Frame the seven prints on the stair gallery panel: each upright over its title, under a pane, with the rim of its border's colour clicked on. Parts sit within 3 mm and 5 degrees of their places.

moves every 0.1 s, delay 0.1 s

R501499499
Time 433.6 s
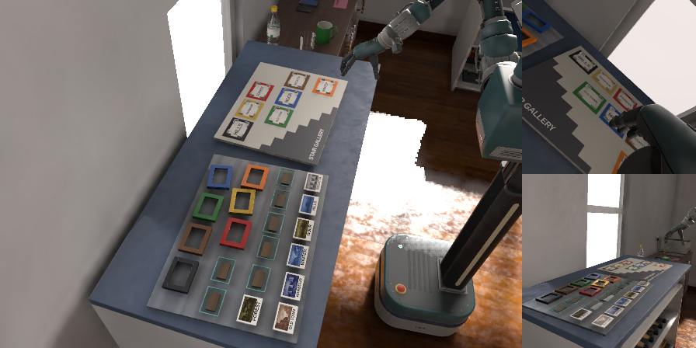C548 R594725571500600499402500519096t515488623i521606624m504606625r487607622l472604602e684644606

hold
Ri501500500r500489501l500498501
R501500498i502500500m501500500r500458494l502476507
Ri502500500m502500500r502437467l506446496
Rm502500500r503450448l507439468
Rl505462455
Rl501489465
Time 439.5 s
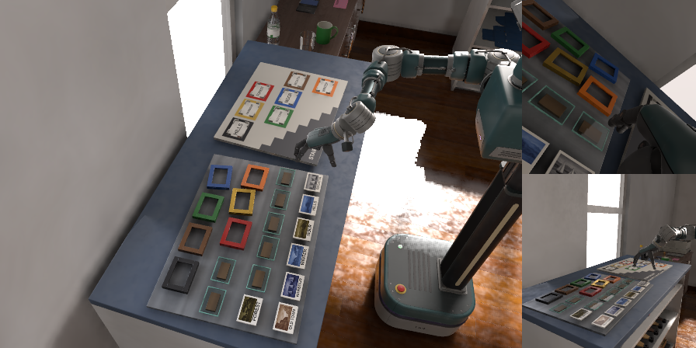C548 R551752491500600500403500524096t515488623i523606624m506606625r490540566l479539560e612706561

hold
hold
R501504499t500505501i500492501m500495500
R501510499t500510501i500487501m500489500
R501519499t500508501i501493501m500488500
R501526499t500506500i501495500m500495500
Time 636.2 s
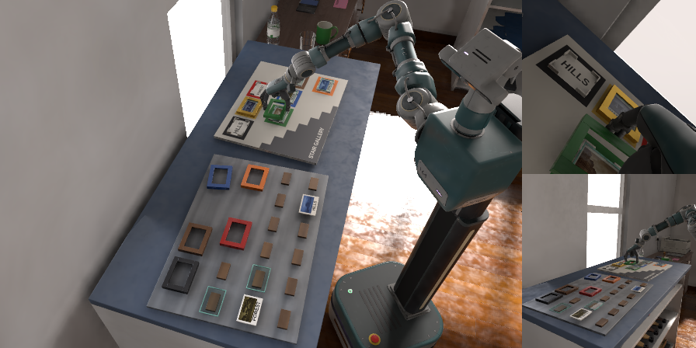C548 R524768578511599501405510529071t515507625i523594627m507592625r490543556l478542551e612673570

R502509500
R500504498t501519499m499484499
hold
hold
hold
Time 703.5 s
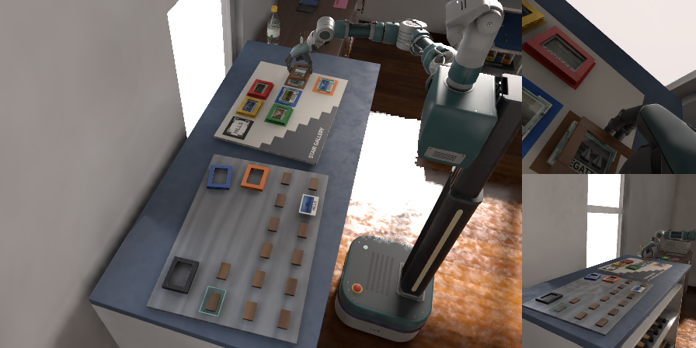C548 R548769640511599500407510536071t514503625i524588626m506588625r490543556l478541551e646714617

R492506494
R494505495
R497502497
hold
R501499498500499500500
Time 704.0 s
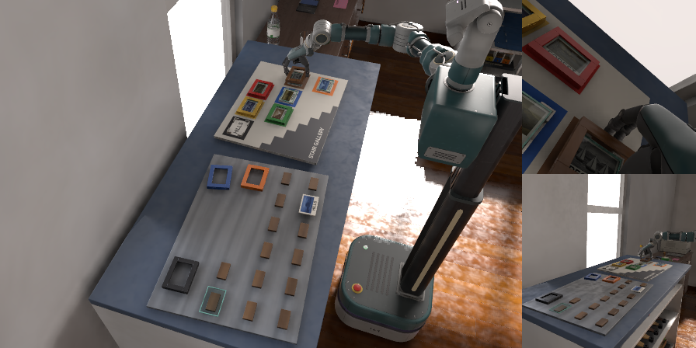C548 R545772638511599500407510536071t514503625i524588626m506588625r490543556l478541551e644715616

hold
Rt502522500
R500499499
hold
R500499498
R500501498501501499500
R500502498
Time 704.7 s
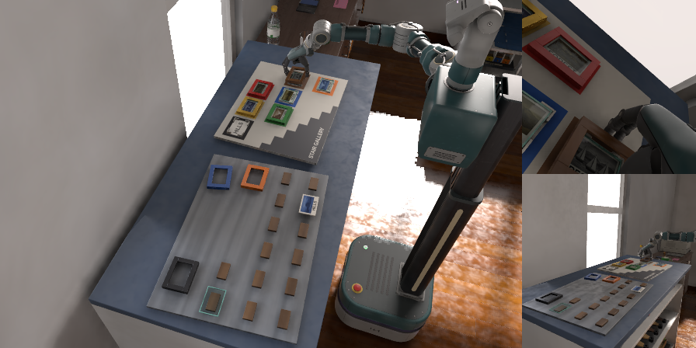C548 R545772638512599500407511535071t515503625i524588626m506588625r490543556l478541551e643715616

R500503498
R501502499
R502501500499500501500
R502500500
R503500500498500501500
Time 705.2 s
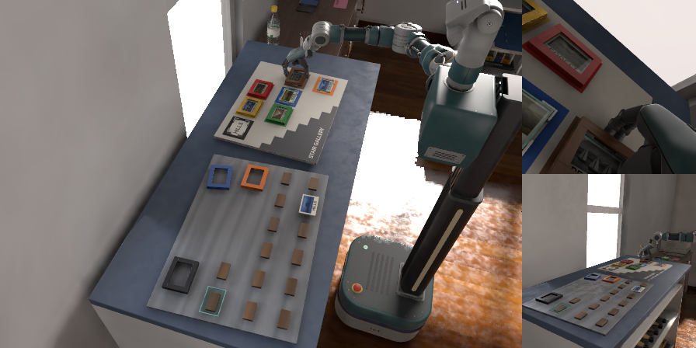C548 R545773638512599500407511536071t515503625i524588626m506588625r490543556l478541551e643716616

R503500499498500502500
R503501498499500504500
R503502498501500505500
R503503498502500507500
R502502498502500506500
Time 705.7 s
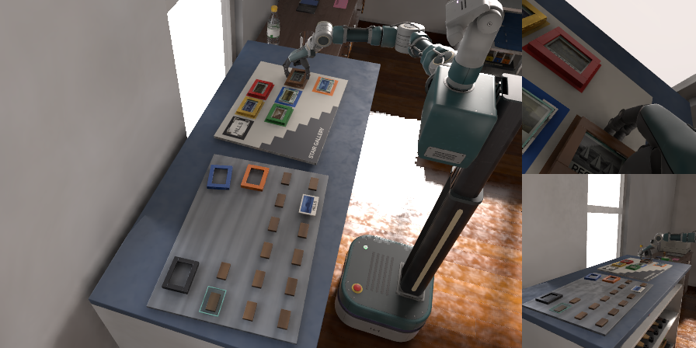C548 R545774638505600499407505535071t515503625i525588626m507588625r490543556l478541551e648716616

R502501498501500503500
R501500499
hold
hold
Rt503522499i498489500
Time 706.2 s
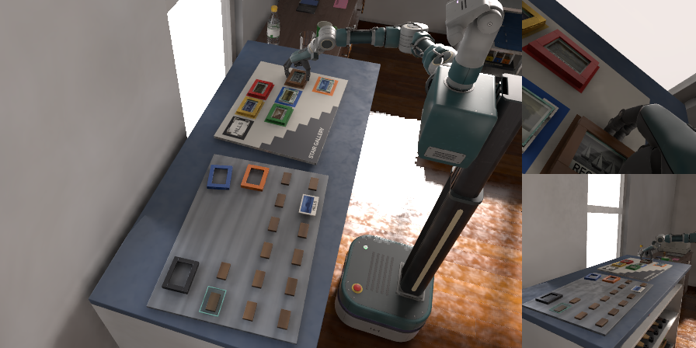C548 R545775638501600500406501535071t515503625i524588626m506589625r490543556l478541551e649716616

hold
R500498498
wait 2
R500499498t501517500i499491500m499492499
R500500498t500506500i500497500m500497500
Rt500499500i500501500m500501500
R501499498i500502500
R501497499t501499500i500502500m500502500
R501495499t501498500i500502500m500503500
R500492498500499501500i500502500
